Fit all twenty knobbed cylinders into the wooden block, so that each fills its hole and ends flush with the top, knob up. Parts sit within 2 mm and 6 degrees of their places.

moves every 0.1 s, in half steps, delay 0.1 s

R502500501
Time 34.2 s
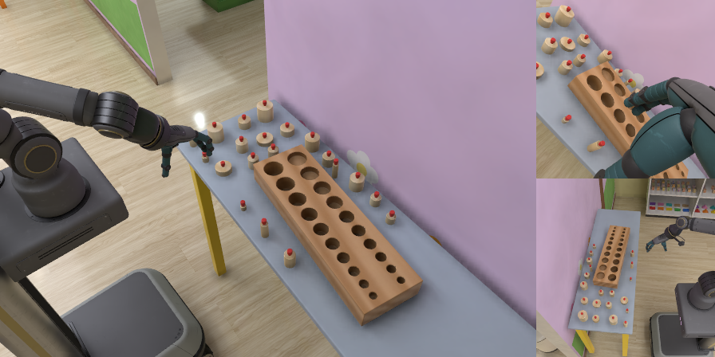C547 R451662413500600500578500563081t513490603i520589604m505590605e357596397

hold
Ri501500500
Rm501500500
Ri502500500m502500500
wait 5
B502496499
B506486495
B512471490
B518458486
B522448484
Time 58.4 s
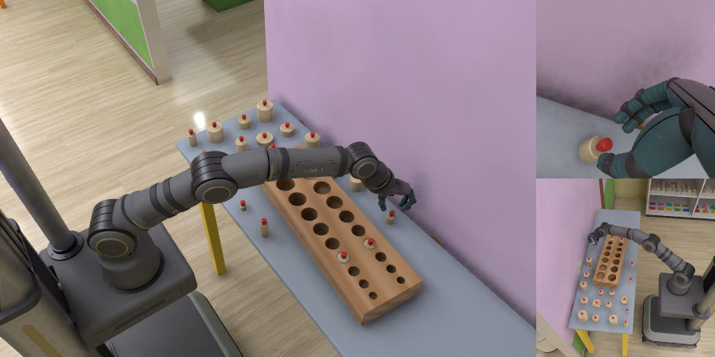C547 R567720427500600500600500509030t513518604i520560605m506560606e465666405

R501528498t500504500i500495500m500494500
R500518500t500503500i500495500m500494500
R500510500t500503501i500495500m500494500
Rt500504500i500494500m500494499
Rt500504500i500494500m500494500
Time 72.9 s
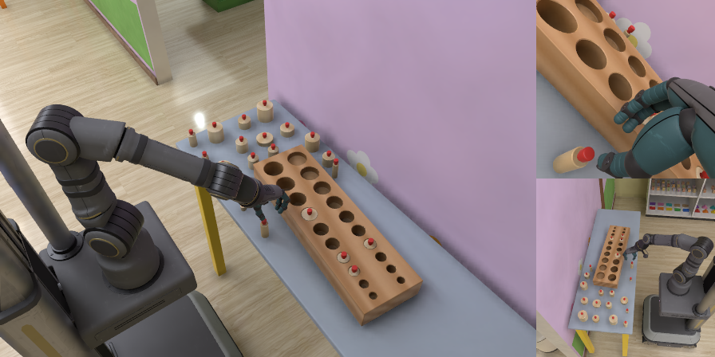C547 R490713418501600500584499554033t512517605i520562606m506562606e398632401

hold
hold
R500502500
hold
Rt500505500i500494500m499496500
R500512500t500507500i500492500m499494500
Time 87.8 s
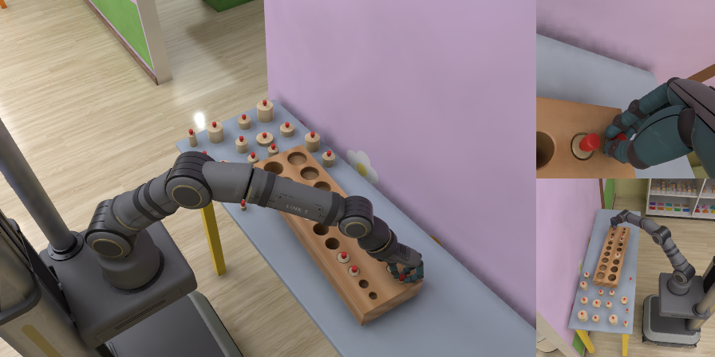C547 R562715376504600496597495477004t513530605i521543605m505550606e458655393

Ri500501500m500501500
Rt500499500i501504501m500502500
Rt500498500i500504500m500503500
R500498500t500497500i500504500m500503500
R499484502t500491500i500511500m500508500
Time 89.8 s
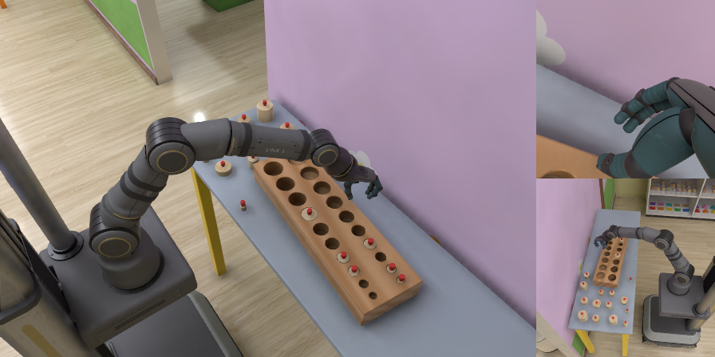C547 R545712436500600500598500519033t513516604i520561605m506562605e446645409

R456512647500470500500
R456512647500470500500
R456514644500470500500
R458514638500472500500
R464520618502476501500
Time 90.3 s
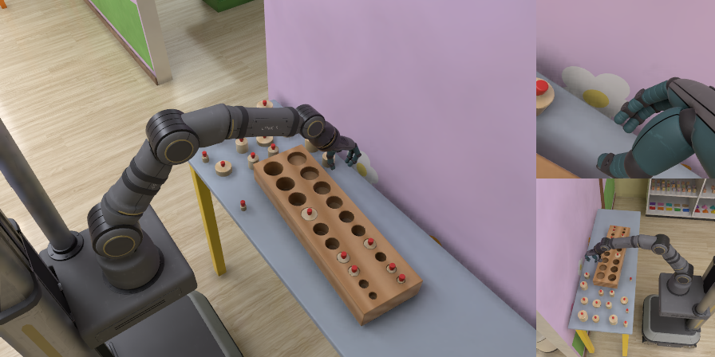C547 R537715465500600499592500538033t513516604i520561605m506562605e447648417

R474522590502482501500
R484518554
R493510528501494498500
R497502510
hold
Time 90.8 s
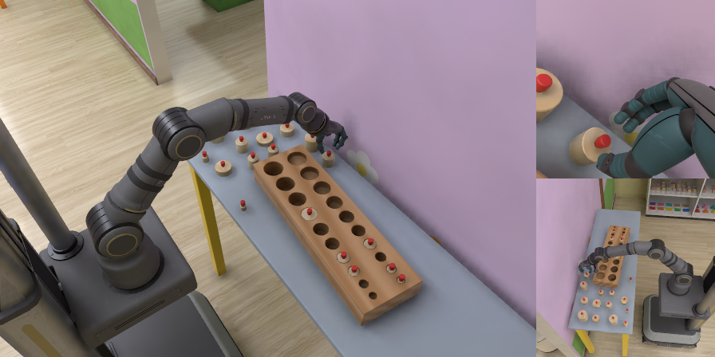C547 R532718479500600500588500547033t513516604i520561605m506562605e448651422

hold
hold
R501510498t500503500i500498500m500498500
R504522498t500505500i500496500m500496500
R504530498i500496500m500496500
R504528498t500504500i500496500m500496500
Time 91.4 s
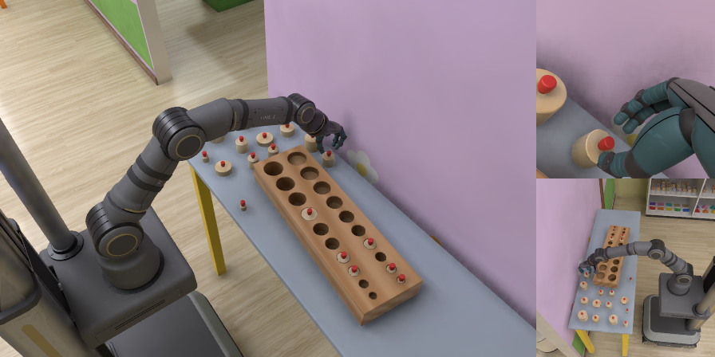C547 R532720480500600500588500547027t513520604i520559605m506559605e448652422

R501518498t500504500i500496500m500496500
Rt500504500i500496500m500496500
Rt500504500i500496500m500496500
Rt500504500i500496500m500496500
Rt500504500i500496500m500496500
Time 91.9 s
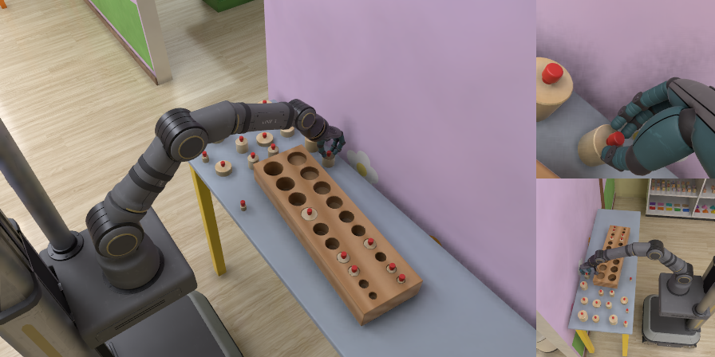C547 R533723479500600500588500547015t513525604i520553605m506553605e449652422

Rt500504500i500496500m500496500
Rt500504500i500495500m500496500
Rt500504500i500495500m500495500
Rt500502500i500499500m500499500
Rt500505498i499499499m500499499
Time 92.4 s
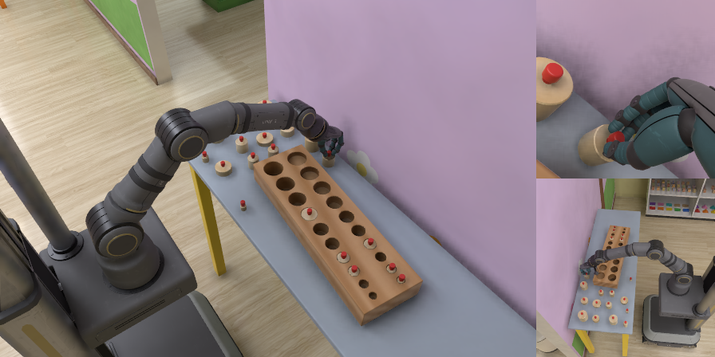C547 R533723479500600500588500547007t513528605i520548606m506549606e449652422

R500498500
R501484498t500507498i499496499m500497499
R502464494t500506499i500496499e499492486
R502436478500502500500e492480475
R504416460500504503500e486470466
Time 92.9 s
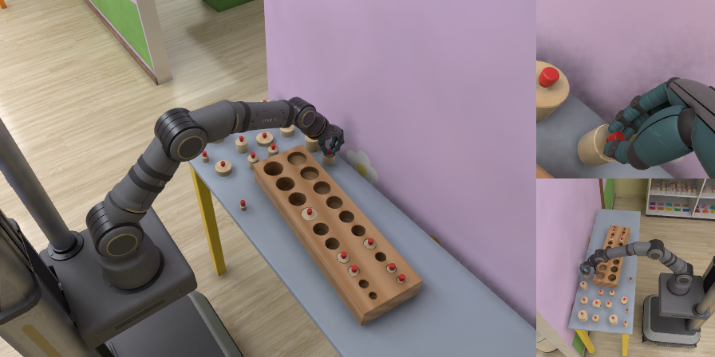C547 R533719479500600500588500547006t513529605i520548606m506549606e448651421

R507414428500508503500e478462457
R511424404500512500500
R512442384500514500500
R512458371500516500500
R511472365499516502500
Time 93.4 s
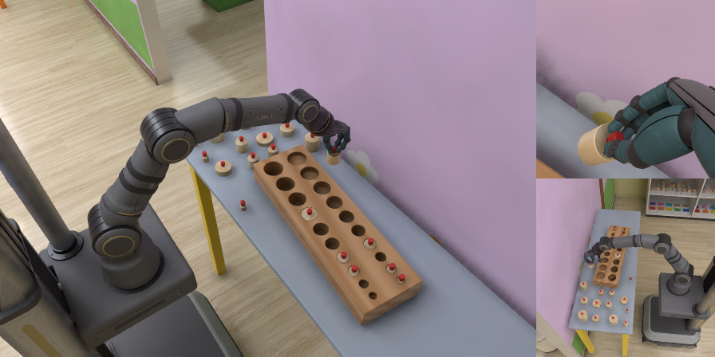C547 R534705461500600500591500541006t513530605i521548606m506549606e443644412

R514482362499516502500
R514486362499516502500
R514490362500516500500
R514496365500516500500
R512504374500514500500
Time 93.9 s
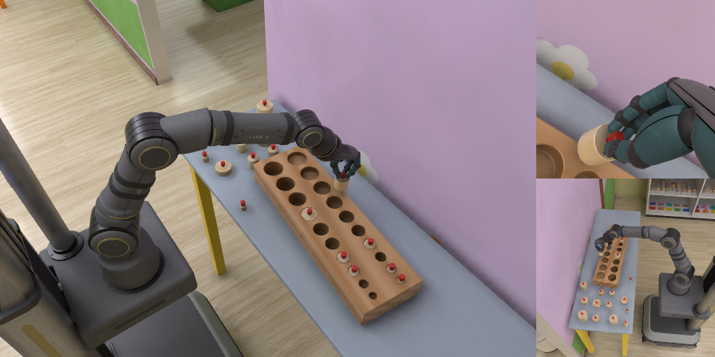C547 R537702434500600500595500531006t513530605i521548606m506549606e439639403

R509514397500512500500
R508522424t502506498
R504520457499506502500
hold
R501506493
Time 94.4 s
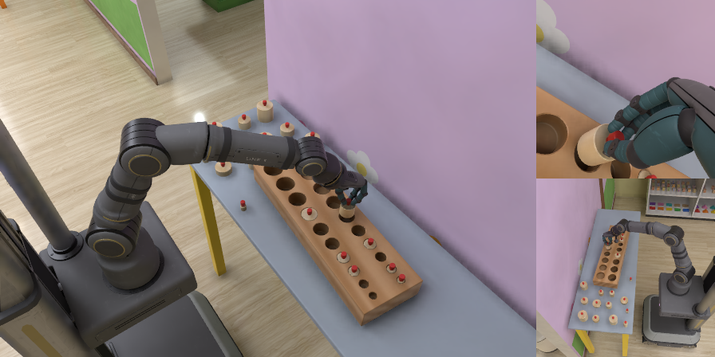C547 R538705419499600500597501525006t514530605i521548606m506549605e438639399

hold
hold
hold
R501502498498500496500
R500504497498500493500
R500510497
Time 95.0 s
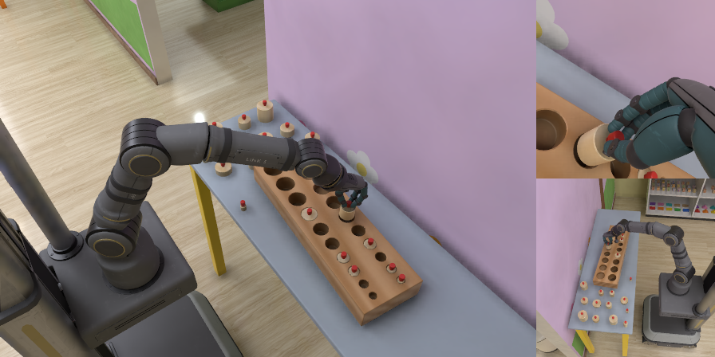C547 R538706419501600499597500525006t514530605i521548606m506549605e438639399

R498516499
R500524500
R500532500
R502536501
R500538500
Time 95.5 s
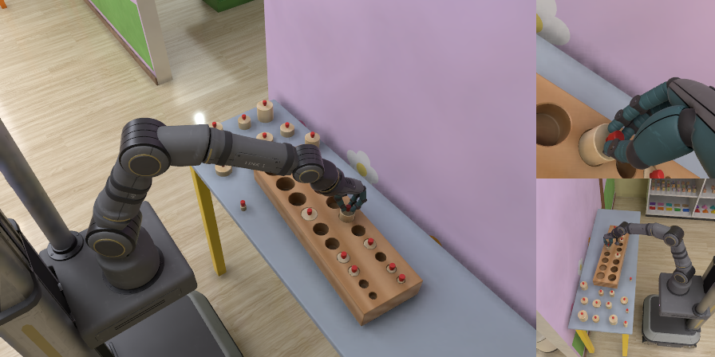C547 R538710419502600499597498525006t514530605i521548606m506549605e439639399

R500532500
R500522500
R500512500
hold
hold
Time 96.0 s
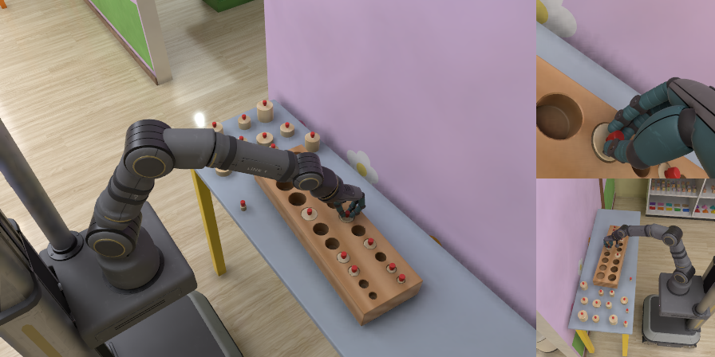C547 R538715419502600499597498525006t514530605i521548606m506548605e440640399

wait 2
R500502500t500503499i499498499m500498499
Rt500499500i500499500m500499500
Ri500501500m500501500
Rt500499500i500502500m500502500
Rt500498500i500503500m500503500
R503498500t500497500i500503500m500504500
R502486501t500492500i500508500m500508500
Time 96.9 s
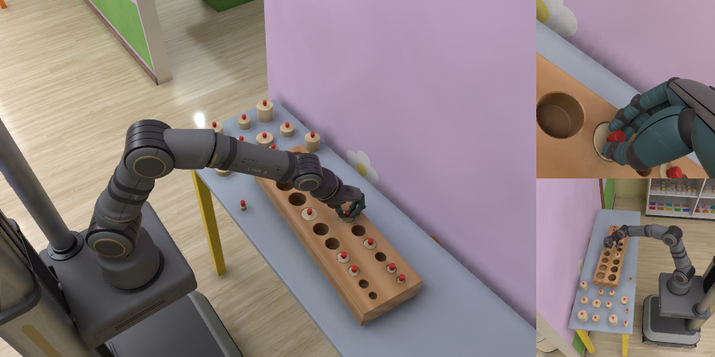C547 R538715419502600499597498525011t514527605i521551606m506551605e440640399

R502474504t500490500i500510500m500510500
R496468525500496500500t499492500
R489472548502492501500
R482482583502488501500i499502500
R478490610502484501500
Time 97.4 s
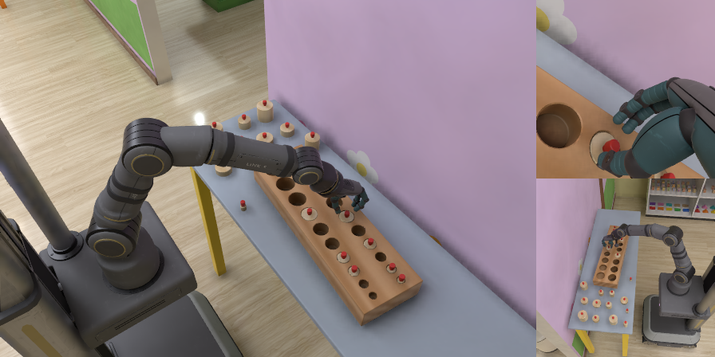C547 R537711423502600499596498527031t513517605i521561606m506561605e439639400

R473498629500482503500
R471500641500480503500
R470502643500480503500
R470504643502480501500
R470504643502480501500
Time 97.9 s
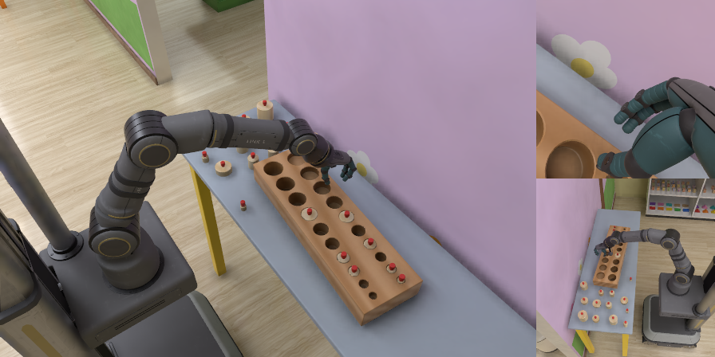C547 R532710448500600499592500539032t513517605i520562606m506561605e440640408

R468504644502480501500
R468504644502480501500
R470506643500480500500
R469508640500480500500
R472510634500482500500
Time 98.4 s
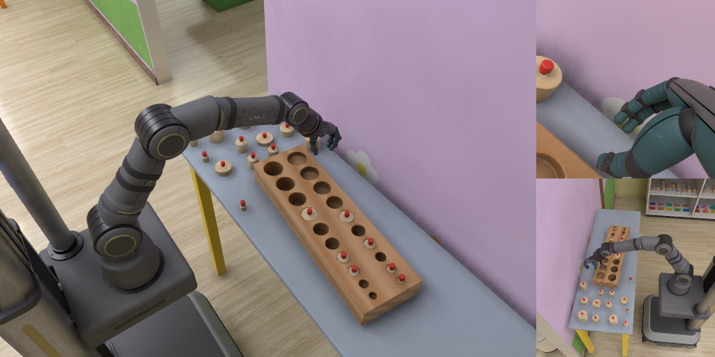C547 R526711477500600500586500551032t513517605i520562606m506561605e443646419

R475516614501484498500
R481518587501488498500
R489514552
R494508526
hold
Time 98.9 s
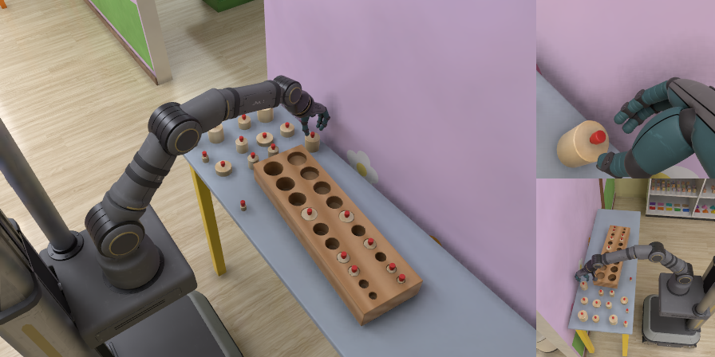C547 R522714496500600500581500558032t513517605i520562606m506561605e446652427

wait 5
R501498498
hold
hold
R500510497t500507500i500494500m500494500
R500522497
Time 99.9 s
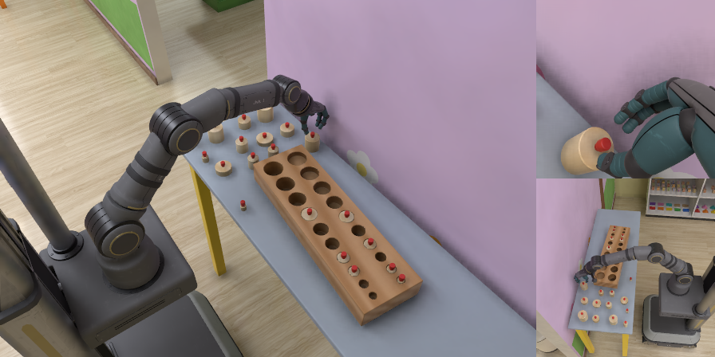C547 R522715496500600500581500558030t513518605i520561606m506560606e446652427

R500530497t500507500i500494500m500494500
R501528498t500505500i500494500m500494500
R501520498t500505500i500494500m500494500
Rt500505500i500493500m500494500
R500504500t500506500i500493500m500494500
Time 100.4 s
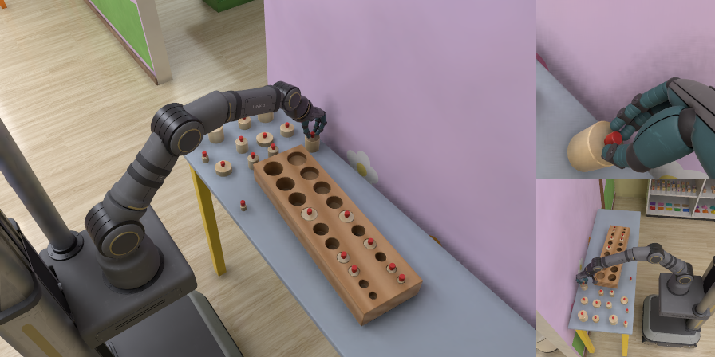C547 R522719496500600500581500558011t513527605i520551606m506550606e446653427

Rt500506500i500493500m500494500
Rt500503499i500497499m499498499
Rt501507498i499496498m499497498
Rt501508497
hold
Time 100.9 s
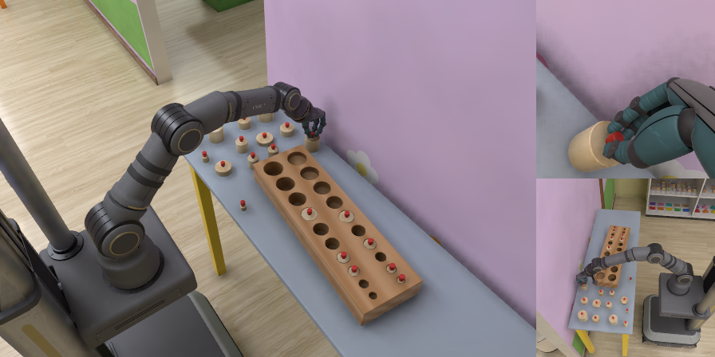C547 R522720496500600500581500558006t513529605i520548606m505547606e446653427

R501496498
R501478498
R499456494
R497422482
R493398464500502500500
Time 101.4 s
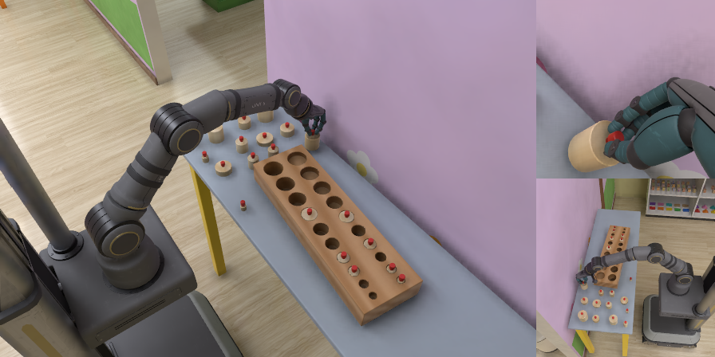C547 R522715496500600500581500558006t513530605i520548606m505548606e445651426

R489392434500506500500
R483402407500508503500
R477426379500510503500
R473450365499512502500
R470472355499512502500
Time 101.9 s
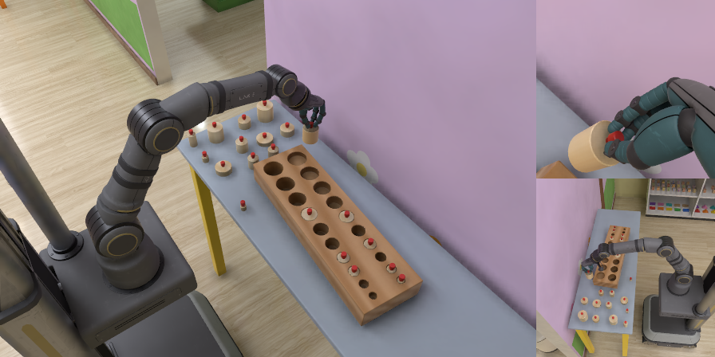C547 R519697478500600501584500554006t513530605i520548606m505548606e436640415

R470486352499514502500
R470494350499514502500
R470500350500514500500
R472508354500512500500
R473518362499512502500
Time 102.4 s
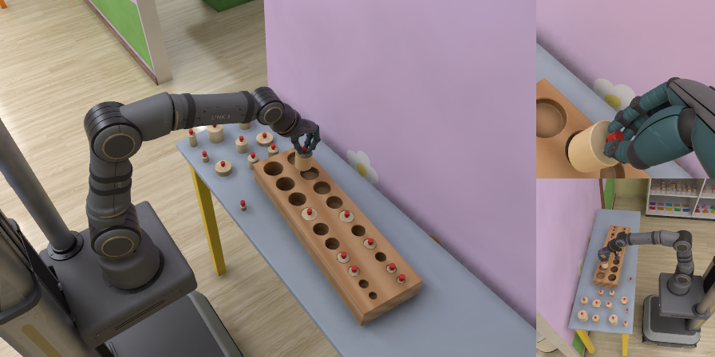C547 R512696449500600501589500546006t513530605i520548606m505548606e420632403

R478532390499510502500
R485540423
R491534457
hold
Rt500506498i499495498
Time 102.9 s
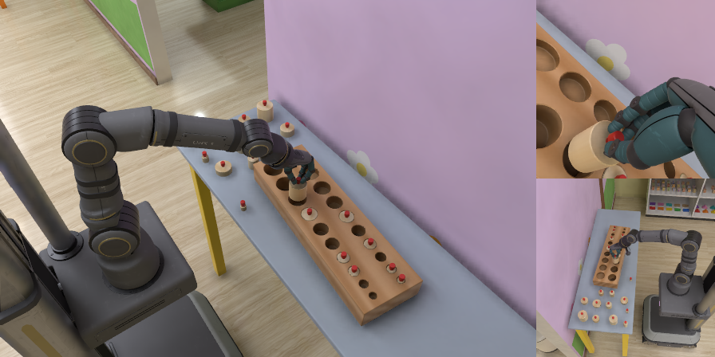C547 R509702434500600500591500542006t513530605i520548606m505548606e415631400

hold
R503500500
hold
hold
R500504500498502496500
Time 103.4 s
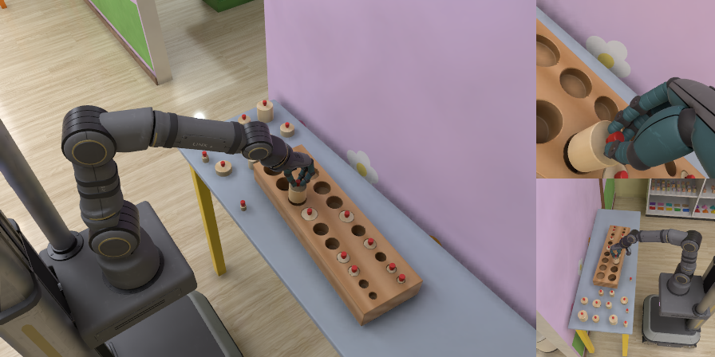C547 R509702434500600500591500542006t512529605i520548605m505547605e415631400

R499506502497500495500
R499512502497500495500
R500518500498500496500
R500526500
R500532500
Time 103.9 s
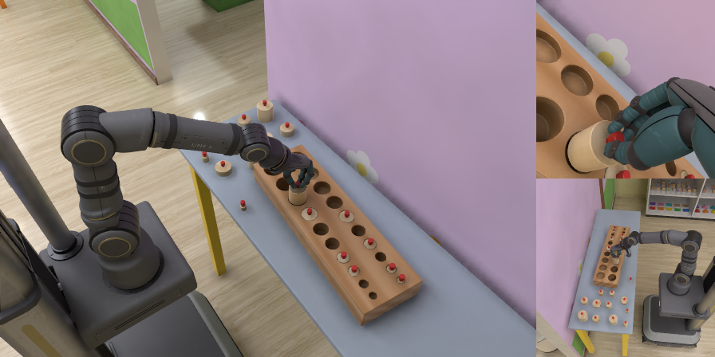C547 R509705434503600499591498542006t512529605i520548605m505547605e414631400

R500536500
R501538498
R503538500
R501538498
R502532501
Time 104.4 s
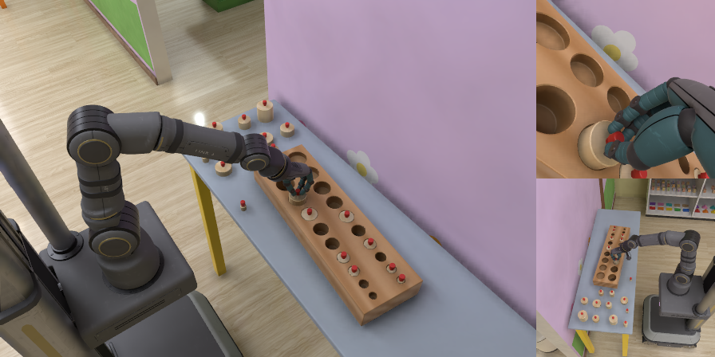C547 R509712434503600499591498542006t512529605i520547605m505547605e417632400

R500522500
R500512500
hold
hold
hold
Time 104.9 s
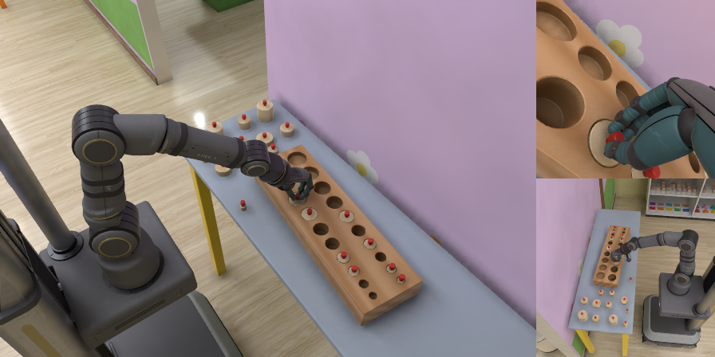C547 R509715434503600499591498542006t512529605i520547605m505547605e418632401

R503502500t501505499i499497499m500498499
Rt500502500i500499500m500499500
Rt500499500i500501500m500501500
Rt500499500i500501500m500502500
R500502500t500498500i500502500m500503500
R500498500t500498500i500503500m500503500
R500488500t500495500i500507500m500506500
